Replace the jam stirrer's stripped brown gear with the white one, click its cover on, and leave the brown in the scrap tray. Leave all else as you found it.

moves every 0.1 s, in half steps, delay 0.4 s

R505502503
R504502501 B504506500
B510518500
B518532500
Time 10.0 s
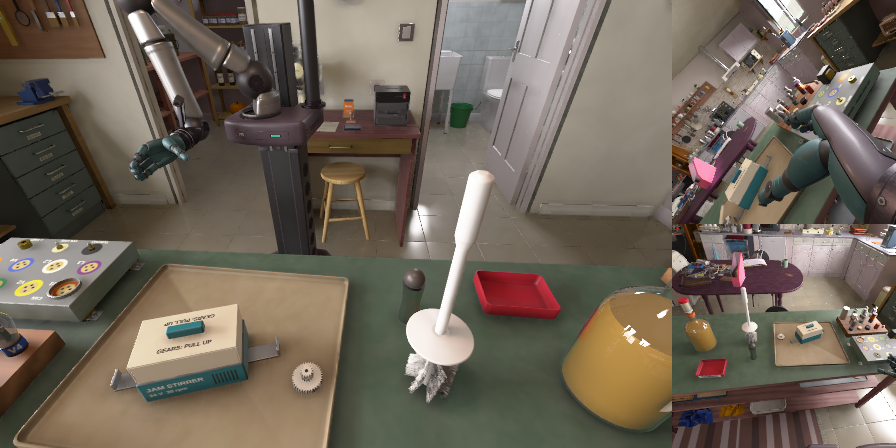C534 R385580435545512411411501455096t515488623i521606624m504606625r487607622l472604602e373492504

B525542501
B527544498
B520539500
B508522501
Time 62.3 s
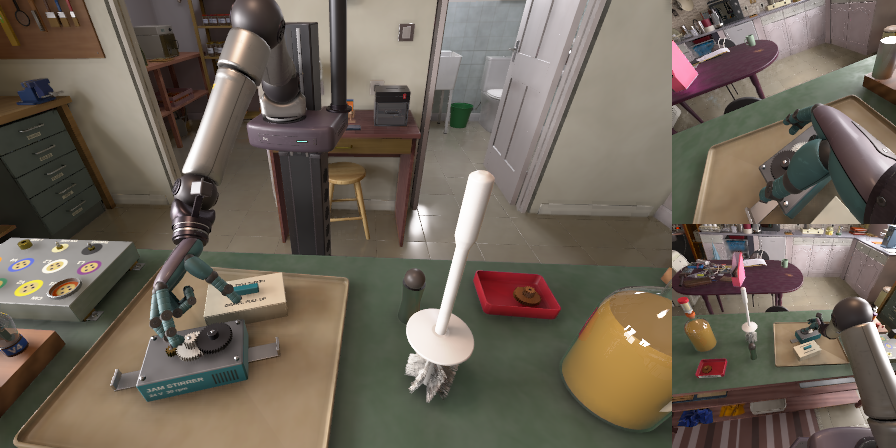C534 R441604333557565450434500425096t515489623i522604625m505597626r490540566l478539559e459508431

R501502514501490506500t500518502i500488501m500487500
R504504526503480516500m500488500
R504504538505470521500i500488500m500488500
R506504544506466525500t500509499i500489499m500488500
R506506546506462527500t500511500i500488500m500488500
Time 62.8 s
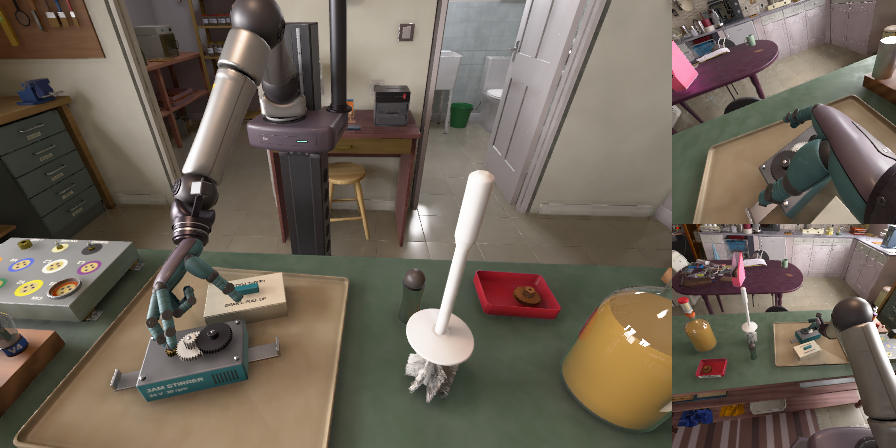C534 R441604333557565450434500425096t515488623i524606624m506606625r490540566l478539559e459508431

R508506545508462527500t500513500i500488500m500488500
R508506545508462527500t500510500i500488500m500488500
R508506547508462527500t500502500i500498500m500499500
R510506547506462527500t500499500i500498500m500498500e517484513
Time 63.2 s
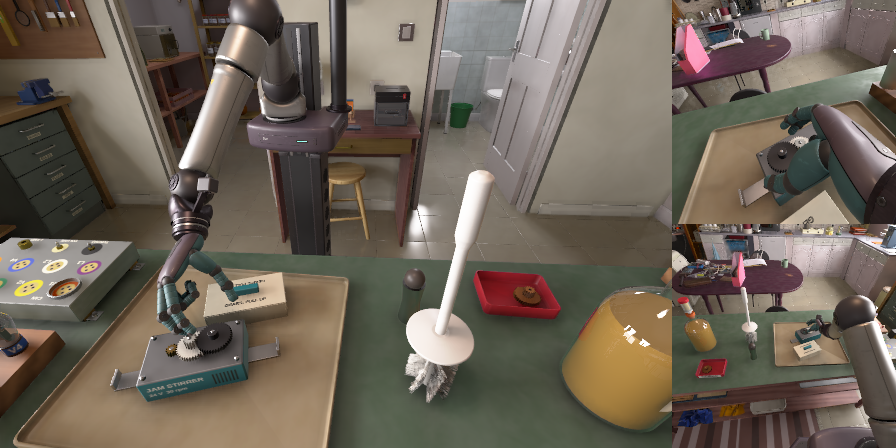C534 R442605339557572460446495416068t515506625i524590625m506589625r490540566l478539559e458506432

R510508547507462529500t500501500i500499500m500499500
R510508547508462527500t501507499i500495500m500494499r500500499l501501499
R508508545508462527500t500501500i500499500m500499500r499500500l500500501
R508510545508462527500t500505499i500497500m500497500r500500499l501500500
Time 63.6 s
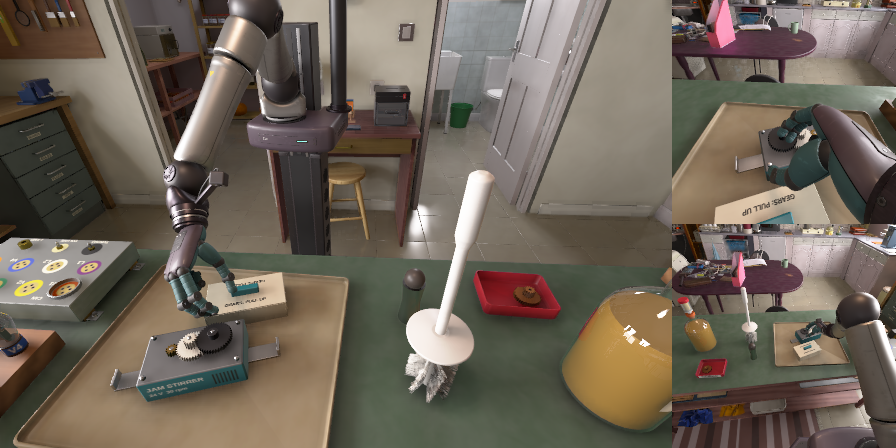C534 R443606347551582476468492406042t515519625i524576625m506576625r490540566l478539559e458504433

R508514545508462527500t499500500i500499500m500500501r500500501l500500501
R510518543508462527500t500505499i500497499m500497499r500500499l500500499
R511524539506462527500t500498500i500500501m500500501r500500501l500500501
R507526529505472521500i500501500m500501500
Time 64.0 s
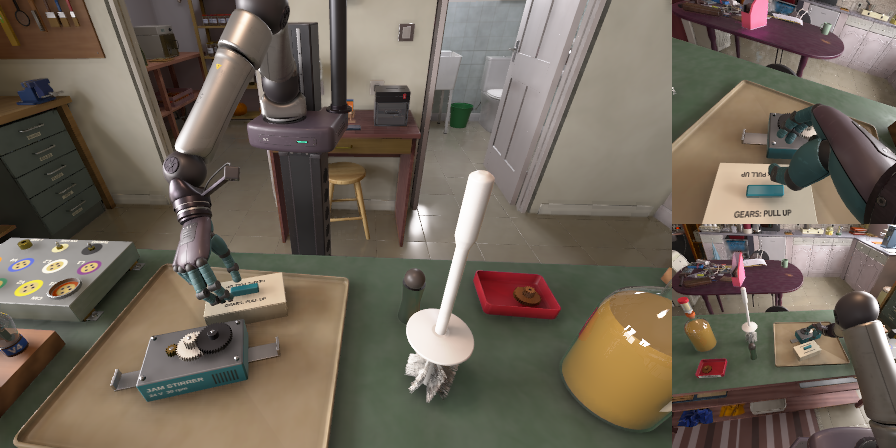C534 R445608355540591490491493401038t515521624i524574625m506574625r490540565l479539559e461502435

R504528518503484512500m500501501
R500522508
hold
hold
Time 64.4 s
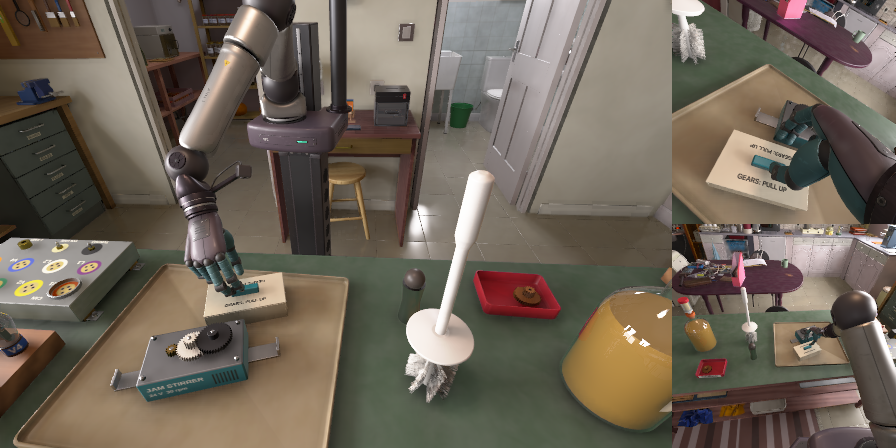C534 R446611363526597502515498401034t515523624i524572625m506572625r490540565l479539559e465501436

hold
R500512500t500503500i500497500m500495499
R500524500t500504500i500496500m500494499
R498530500i500496500m500494499
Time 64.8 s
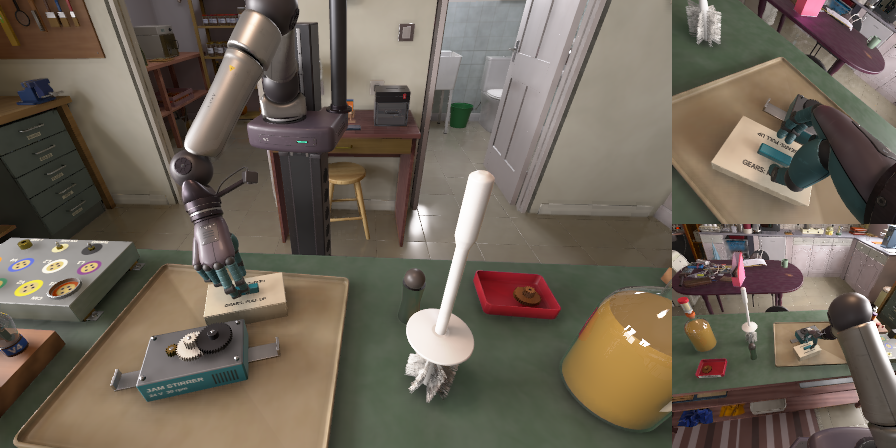C534 R446615365520598505522500402038t515520624i524574625m506573626r490540566l479539560e466503435

R498526502t500504500i500496500m500495500
R498516502i500496500m500496500
Rt500503500i500496500m500496500
Rt500503500i500496500m500495500
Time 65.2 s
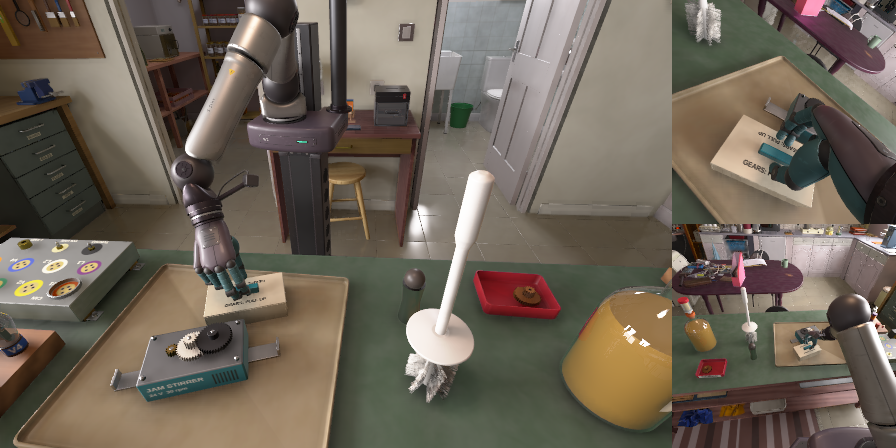C534 R446617364520598504522500402031t515523624i524571625m506569625r490540566l479539560e465504434

Rt500503500i500496500
Rt500503500i500496500m500496500
Rt500503500i500496500m500495500
Rt500504500i500496500
